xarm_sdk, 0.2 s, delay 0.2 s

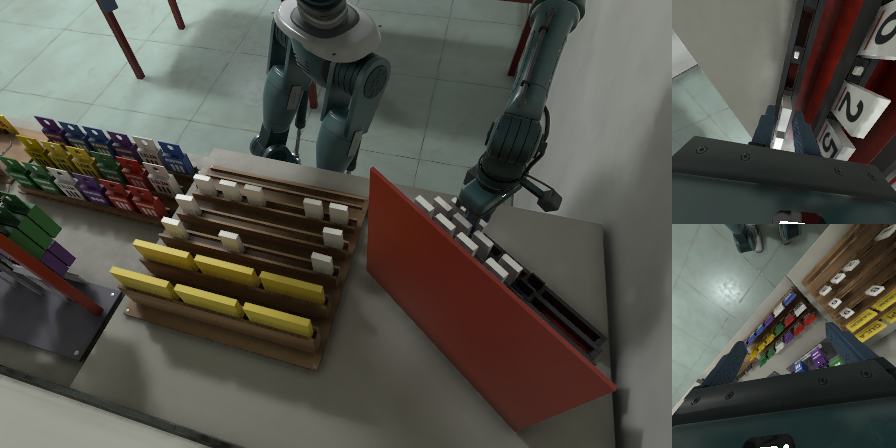R 416 26 374, 0 0 -100, 0 100 0, 110. L 100 608 53, -1 0 -100, 100 -6 -1, 25. Base. Camera 548 776 695, -33 -44 -84, -76 65 -4
right.set_servo_cartesian([415.9, 25.6, 374.4, 180.0, 0.0, 180.0])
right.set_gripper_position(850)
left.set_servo_cartesian([99.9, 608.1, 52.9, -179.6, 0.3, 86.6])
left.set_gripper_position(194)
base.move(0.0, 0.0, 0.0)

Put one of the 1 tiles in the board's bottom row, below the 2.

left.set_servo_cartesian([100.1, 608.1, 59.9, -179.5, 0.2, 86.6])
left.set_gripper_position(208)
base.move(0.1, -0.1, 0.0)
